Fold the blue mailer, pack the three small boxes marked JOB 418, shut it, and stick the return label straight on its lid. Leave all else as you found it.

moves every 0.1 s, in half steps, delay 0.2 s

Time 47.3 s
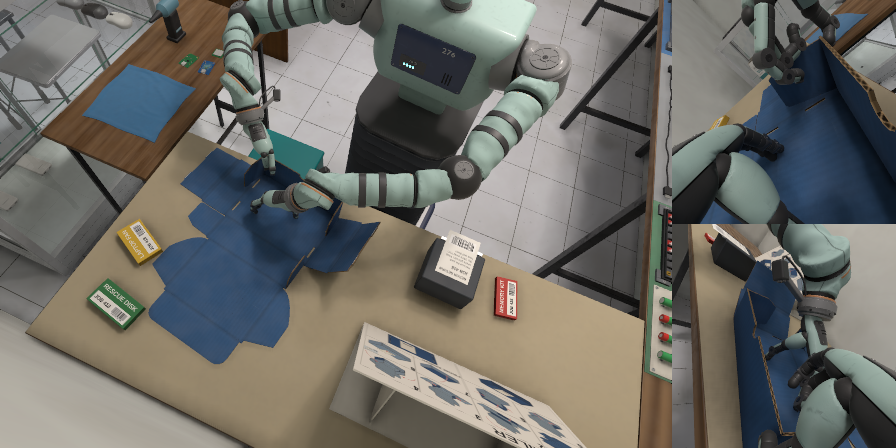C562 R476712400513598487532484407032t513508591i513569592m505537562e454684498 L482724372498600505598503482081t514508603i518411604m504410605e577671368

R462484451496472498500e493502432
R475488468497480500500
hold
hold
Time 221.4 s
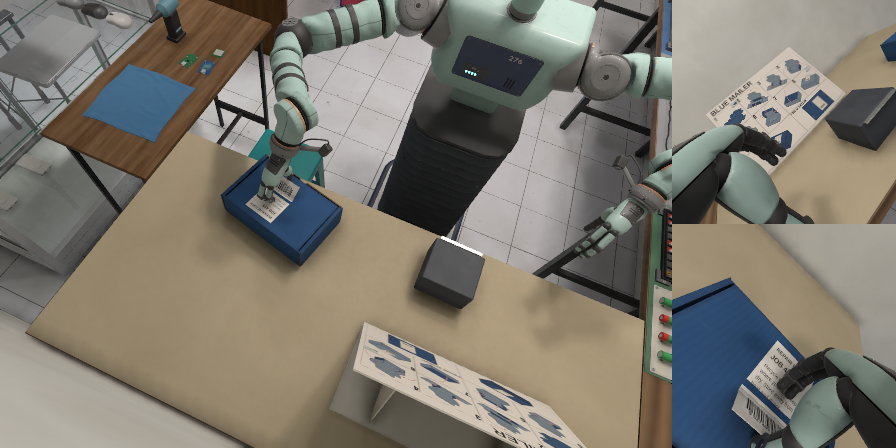C562 R485705377510598516436518425048t512508604i517569605m504568605e489670461 L647684342470595491559526576075t513505605i518417605m503417605e733631404

R509498519507498493500t499479497i501517498m500519499
R502498509512500492500t500486497i501515497m500518498
R497498500512500492500t500496499i500506499m499515498
Ri500502500m499513498
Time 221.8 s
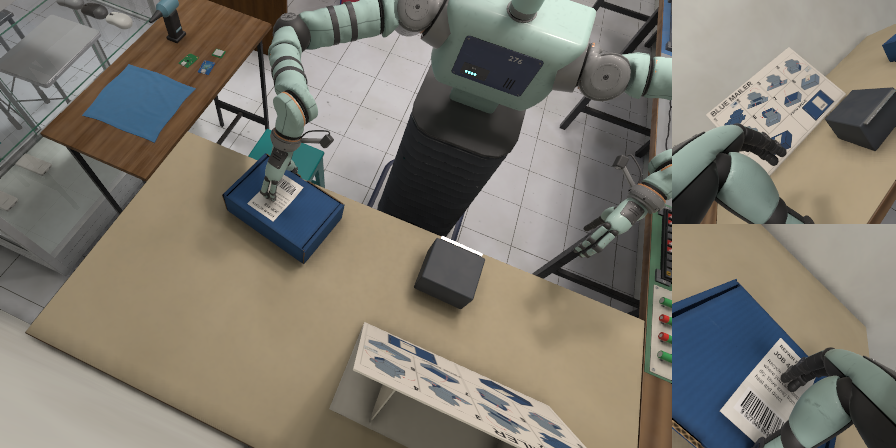C562 R487704381513598517441521422076t512494604i518584605m504581606e488669465 L647684342470595490559526576075t513505605i518417605m503417605e733631404

Rm499512498
hold
R498506504501500499500
R497504503t500502501i500497501m500500501
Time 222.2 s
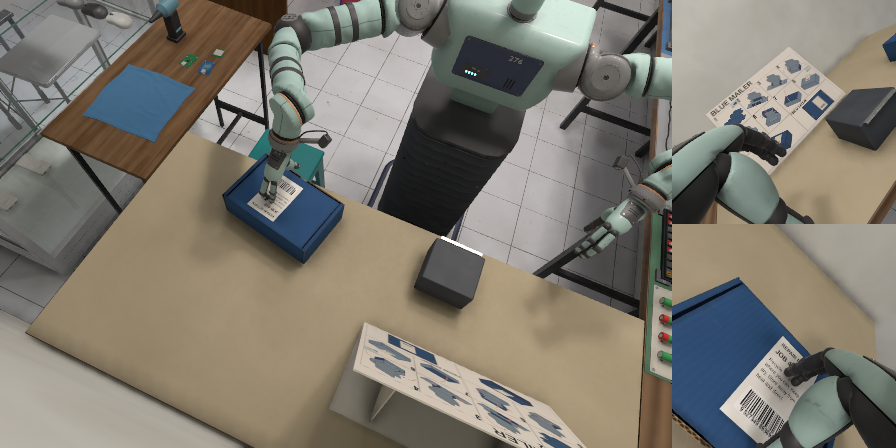C562 R487703381516596522442527423081t512489603i518590604m503589605e488668463 L647684342470595491559526576075t513505605i518417605m503417605e733631404

R497494503t500508501i500492501m500490501
R497486500500500500500t500512501i500489501m500486501
R496488496491500505500t500511501i500487500m500488500
R492498491482498513500t500509501i500489500m500488500
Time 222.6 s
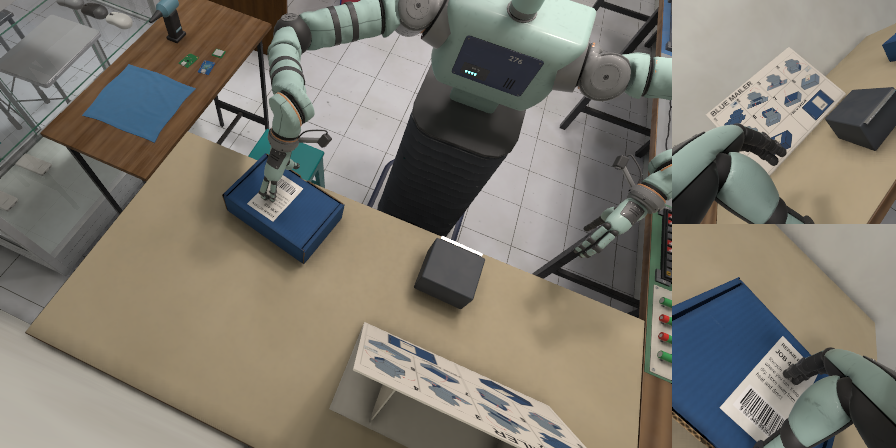C562 R487703381516596522442527423081t512492604i518586605m503589605e488667462 L647685342470595491559526576075t513505605i518417605m503417605e733631404

R491506490479498516500t500506500i500488500m500488500
R491508487478498515500i500488500m500488500
R491510487477496516500t500501498i500488500m500488500
R491512487478498515500t500506499i500488500m500488500
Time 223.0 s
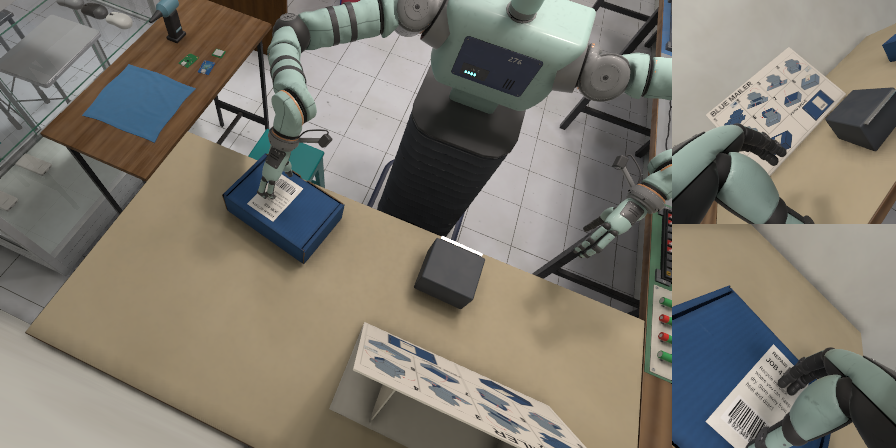C562 R484702378508599512441515420053t513505606i518570605m503572605e488669465 L647684342470595490559526576075t513505605i518417605m503417605e733630404

R495518494487500509500t500511500i500494500m500488500
R500522500t500512500i500494500m500495500
R501514501t500512500i500496500m500495500
Rt500512500
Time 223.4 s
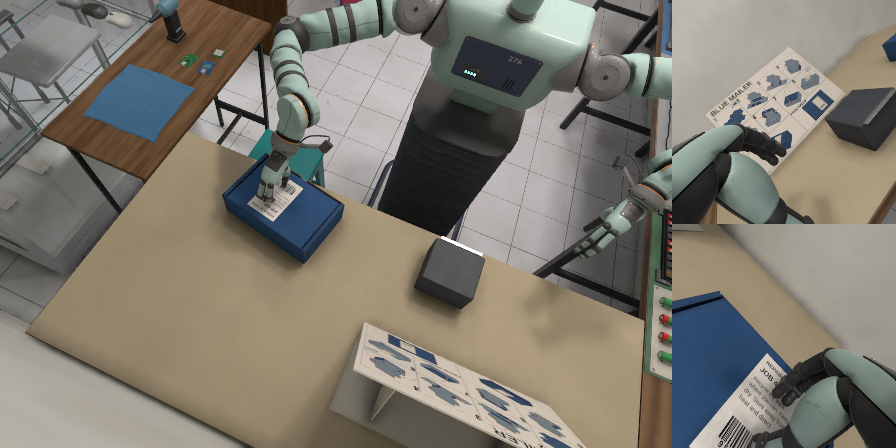C562 R482706375498600498442497419033t513511605i518556606m503557606e488673468 L647684342470595491559526576075t513505605i518417605m503417605e733631404

Rm500499500
Rt502516496i500489496m500494498
Rt503522493i499486495m500493497
Rt502510498i500499500m500503500
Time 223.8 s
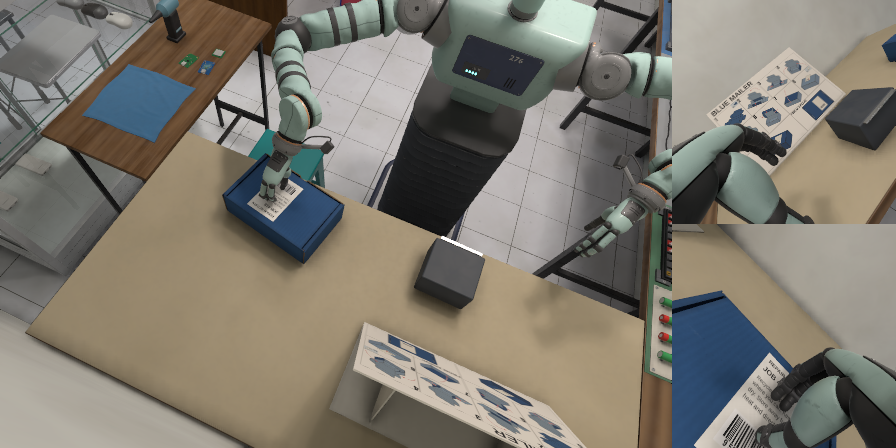C562 R483706375498600497442497419023t511517605i518554606m503553606e488674468 L647684342470595490559526576075t513505605i518417605m503417605e733631404

Rt500483503i500525505m500520503
Rt500467504i500537504m500533503
Rt500465502i500537502m500530502
Rt500468496i500536496m500523499
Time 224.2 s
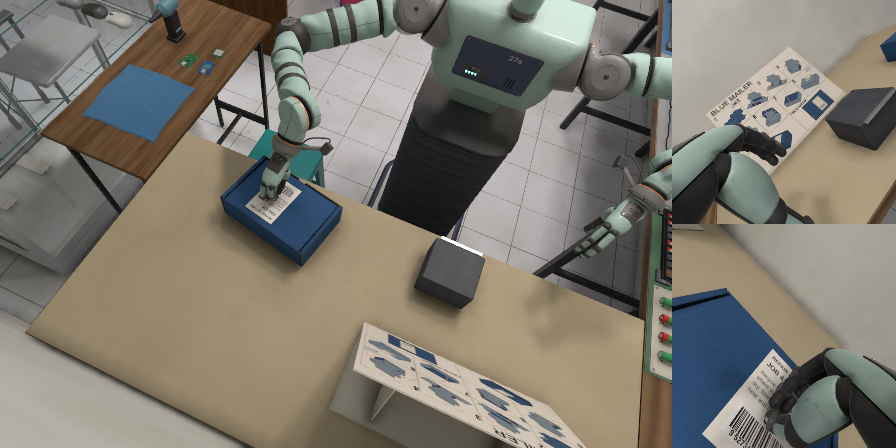C562 R483707375498600497442497419009t513528603i517547604m503553604e488674468 L647684342470595491559526576075t513505605i518417605m503417605e733631404

Rt500486497i501530492m500514498
Rt500496499i501513495m500514498
Rt500502501i500498501m500513499
Rt500503501i500492503m500511499
